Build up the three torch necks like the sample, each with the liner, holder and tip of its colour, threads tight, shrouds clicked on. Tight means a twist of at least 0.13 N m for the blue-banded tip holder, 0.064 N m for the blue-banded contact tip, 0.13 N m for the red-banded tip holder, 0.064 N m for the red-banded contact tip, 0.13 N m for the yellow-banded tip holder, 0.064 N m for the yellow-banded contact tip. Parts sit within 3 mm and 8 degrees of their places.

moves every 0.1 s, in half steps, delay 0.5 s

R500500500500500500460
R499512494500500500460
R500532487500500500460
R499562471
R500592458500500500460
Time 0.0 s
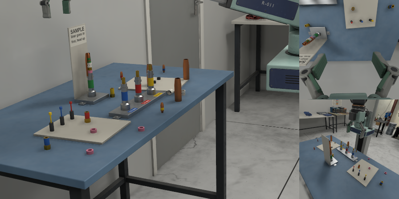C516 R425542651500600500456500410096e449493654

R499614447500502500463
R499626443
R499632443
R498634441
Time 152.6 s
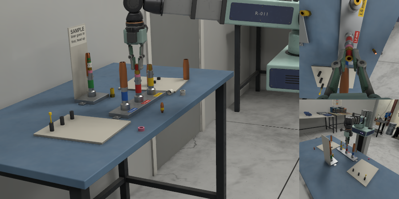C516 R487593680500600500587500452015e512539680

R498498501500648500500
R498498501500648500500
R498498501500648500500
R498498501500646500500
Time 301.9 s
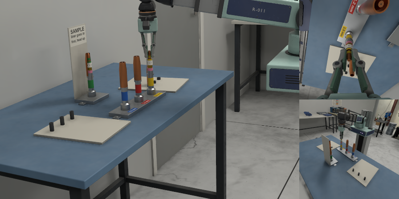C516 R498587703500600500402500522011e523535699

R500498500500602500500
hold
hold
hold
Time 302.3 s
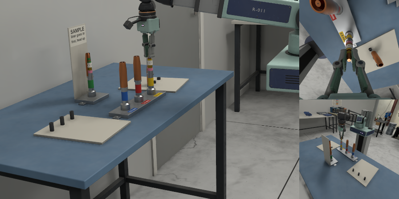C516 R498587703500600500450500587011e522535699

hold
hold
R500498500500500500510
R500498500500500500508
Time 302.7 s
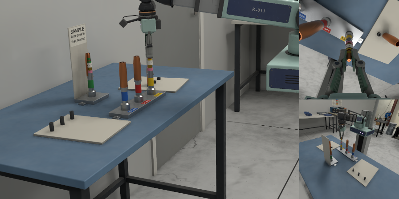C516 R498587703500600500492500600011e523535699

hold
hold
R500500500500476500500
R500500500500432500500
R500500500500390500500
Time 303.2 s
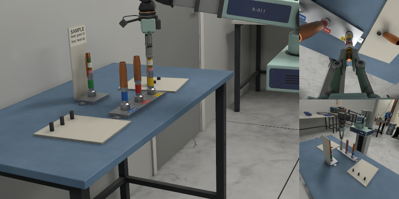C516 R498587703500600500492500600015e523534699

R500500500500366500500
R500500500500358500500
R500500500500354500500
R500500500500354500500
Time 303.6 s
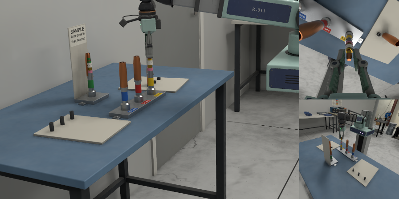C516 R498587703500600500480500598019e523534699

R500500500500352500500
R500500500500352500500
R500500500500352500500
R500500500500352500500
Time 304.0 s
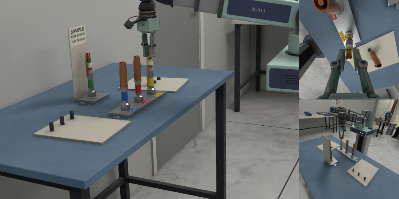C516 R498587703500600500412500547019e522534699

R500500500500354500500
R500500500500354500500
R500500500500354500500
R500500500500378500500
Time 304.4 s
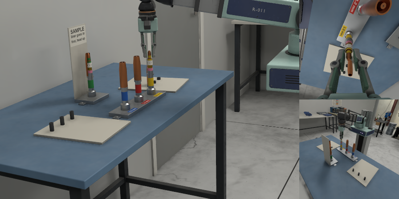C516 R498587703500600500406500466019e522534699

R500500500500422500500
R500500500500462500500
hold
R500500500500496500481
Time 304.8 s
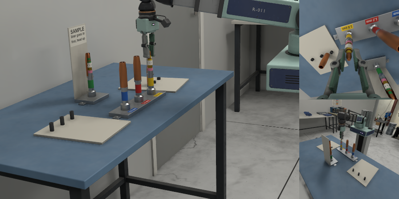C516 R498587703500600500461500408019e522534699

hold
hold
hold
hold
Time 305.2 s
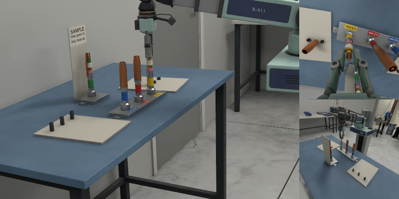C516 R498587703500600500484500401019e522534699

hold
R500500500500546500500
R500500500500594500500
R500500500500628500500
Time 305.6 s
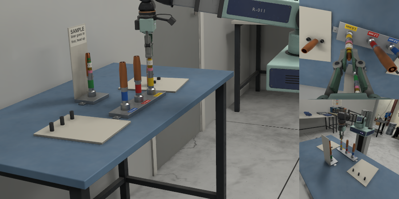C516 R498587703500600500485500401011e522534699

R500500500500642500500
R500500500500644500500
R500500500500646500500
R500502500500648500500
R500506500500648500500
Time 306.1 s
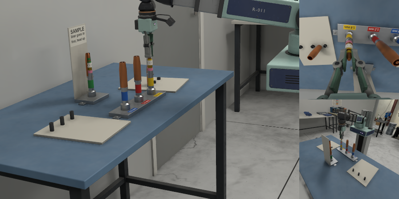C516 R498587703500600500440500420011e522534699

R500506500500648500500
R500506500500648500500
R500506500500648500500
R498504501500648500500
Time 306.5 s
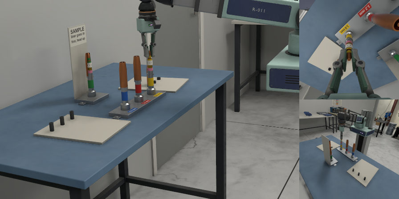C516 R498587703500600500402500480011e522534699

R498504501500648500500
R498504501500640500500
R500504500500602500500
R500502500
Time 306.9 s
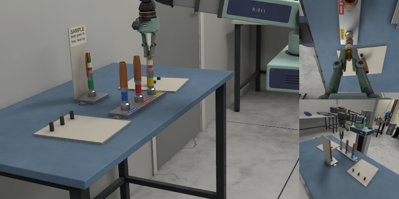C516 R498587703500600500419500559011e523535699

R500502500500524500500
hold
hold
hold
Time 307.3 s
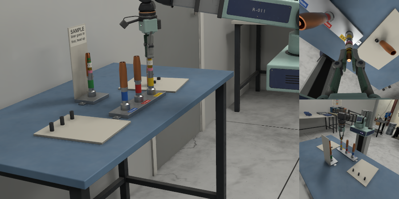C516 R498587703500600500483500598011e522535699

hold
R500502500500500500513
hold
hold
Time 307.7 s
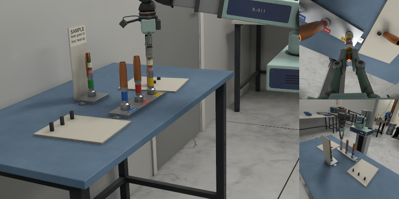C516 R498587703500600500493500600011e523535699

hold
hold
hold
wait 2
R500488500
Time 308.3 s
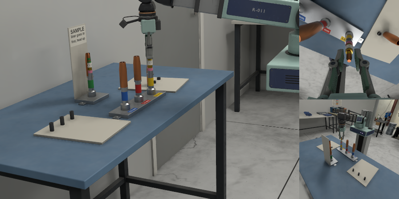C516 R498588703500600500493500600024e523535699

R500476500
R500460500
R499450503500498500500
R498444519500490500500
R499446543500478500517
R498464579500454500500
R497484608500430500500
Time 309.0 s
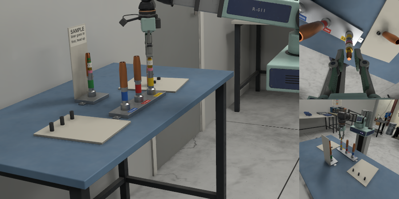C516 R498584703500600500493500600024e523532699

R498506623502406499500
R496522624502390499500
R497540617502380499500
R498558610500378500500
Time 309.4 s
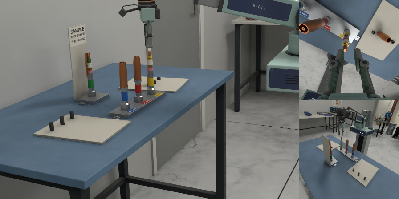C516 R498576711500600500477500597031e522525704

R499580594500394500500
R499594572500414500500
R500588545503440501500
R499572525503462501500
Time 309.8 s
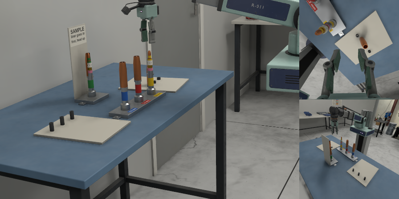C516 R497578728500600500431500573041e520527720

R501544511
R500522504500492500500
hold
hold
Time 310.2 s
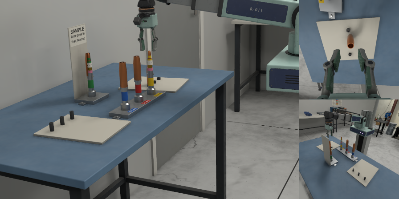C516 R497592741500600499404500528041e520539732

hold
R501516497
R501532497
R501542497
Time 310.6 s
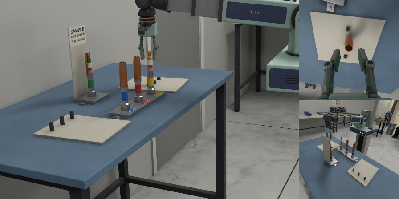C516 R497598743500600500402500520041e520543733

R500542500
R500540500
R500542500
R500542500
R500540500
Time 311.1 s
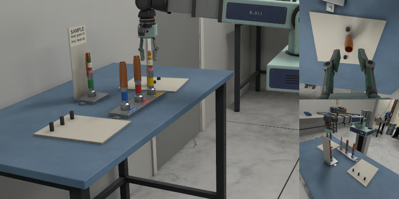C516 R497601742500600500402500520041e520547733

R500532500
R500522500
R500514500
hold
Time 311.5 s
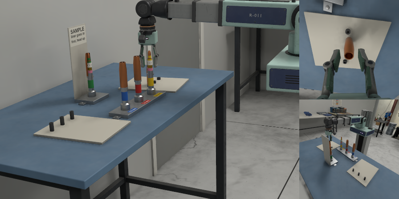C516 R497608742500600500402500520041e520552733

hold
R500500500500500500460
hold
hold
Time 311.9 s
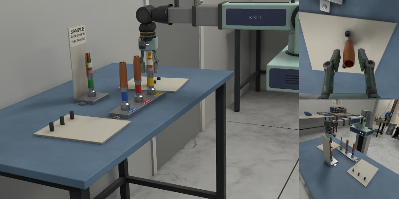C516 R497613742500600500402500520041e520556733

hold
hold
hold
hold
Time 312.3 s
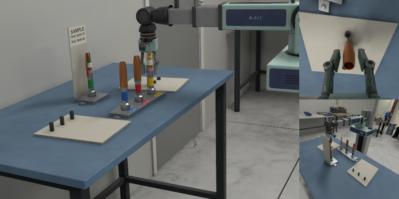C516 R497613742500600500402500520041e520556733

hold
R500484500
R500466500
R501436497500492500500
R501412493500484500500
R501390484500472500500
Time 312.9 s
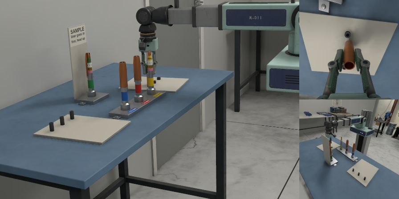C516 R497613742500600500402500520026e520556733

R500380473500460500500
R500378460500444500500
R501382448500430500500
R502390432500418500500
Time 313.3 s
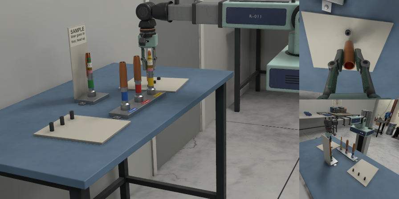C516 R497603742500600500401500515026e520549732

R504398420500412500500
R504408407500410500500
R503416401499416498500
R502428394499428498500
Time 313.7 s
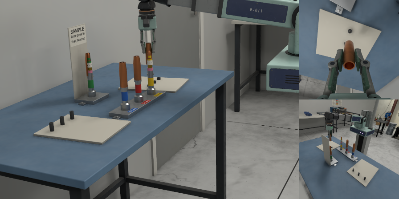C516 R497583735500600500402500483026e520533727

R502442394499440498500
R503468405500456500500
R504494420500470500500
R503520447498480501500
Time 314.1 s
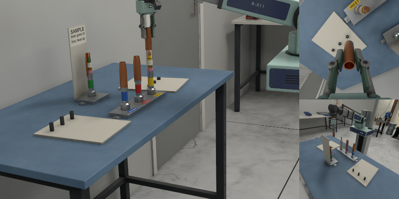C516 R498568720500600500422500438026e521519715

R501532470498488501500
R500528487498492501500
hold
hold
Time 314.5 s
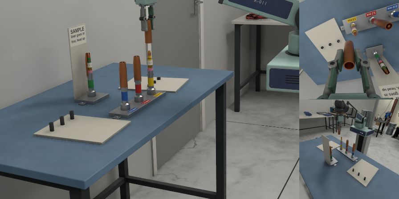C516 R498563706500600501438501421026e521514702

hold
hold
R500516500
R500534500
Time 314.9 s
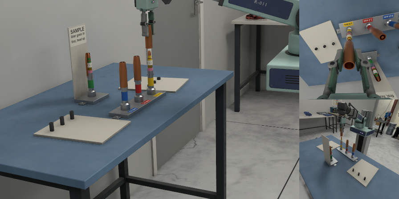C516 R498567703500600500443500418026e522518699

R500546500
R500548500
R502540499
R500532500
R500522500
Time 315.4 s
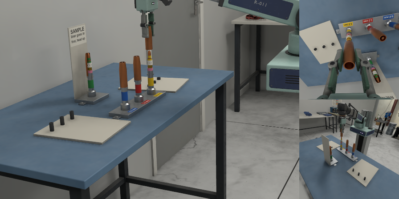C516 R498570703500600500443500418026e522520699

R500518500
hold
hold
hold
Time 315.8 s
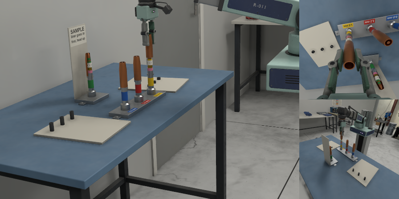C516 R498576702500600500443500418026e522526699

hold
R500516500
R500532500
R500538500
